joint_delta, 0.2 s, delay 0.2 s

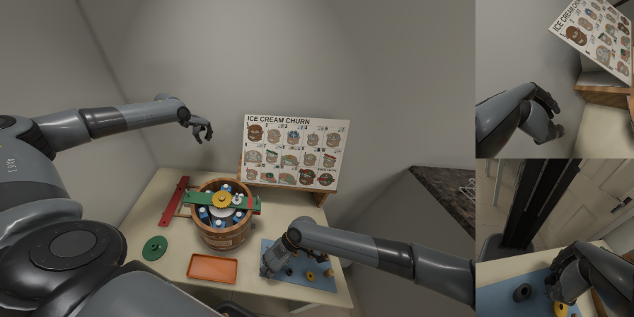R joints 59 41 -95 104 103 -51 -84, 333 -27 31, -1 1 -100, -80 61 1, 28, tips 17 25 123, 26 70 124, 6 68 124, -13 40 67. L joints 53 93 -60 100 98 -42 -3, 614 410 323, 2 0 -100, -92 38 -2, 22, tips 17 -28 124, 25 -66 124, 6 -66 125, -13 -40 66. Torso joints 725. Base. Camera 127 33 747, 68 29 -67, 39 -92 0

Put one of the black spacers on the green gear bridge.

R500501500501499501501490t500504500i500494500m500492500r500500500 L500500500500500500500499t500501499i500500500m500501500r500500500 B500500500
